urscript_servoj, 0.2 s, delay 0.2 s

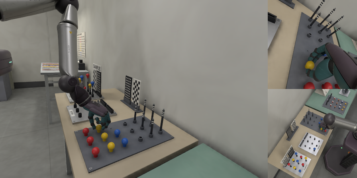R joints -30 73 -24 118 -1 -40 40, 466 13 857, 0 0 -100, 98 -19 0, 23, tips 15 26 124, 24 64 126, 6 65 126, -10 40 66, -21 39 60. Torso joints 863. Base. Camera 369 -553 1208, 40 87 -27, 91 -40 8
servoj([-0.5177, 1.2687, -0.4224, 2.0590, -0.0115, -0.6897, 0.6983])
rq_move(193)
set_thumb([0.015, 0.026, 0.124])
set_index([0.024, 0.064, 0.126])
set_middle([0.006, 0.065, 0.126])
set_ring([-0.010, 0.040, 0.066])
set_little([-0.021, 0.039, 0.060])
set_torso([0.863])
set_base([0.000, 0.000, 0.0000])

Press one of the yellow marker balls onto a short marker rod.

servoj([-0.5179, 1.2696, -0.4224, 2.0591, -0.0115, -0.6903, 0.6987])
rq_move(242)
set_thumb([0.018, 0.054, 0.115])
set_index([0.022, 0.052, 0.121])
set_middle([0.005, 0.052, 0.120])
set_ring([-0.010, 0.040, 0.061])
set_little([-0.020, 0.040, 0.055])
set_base([0.000, 0.000, -0.0001])
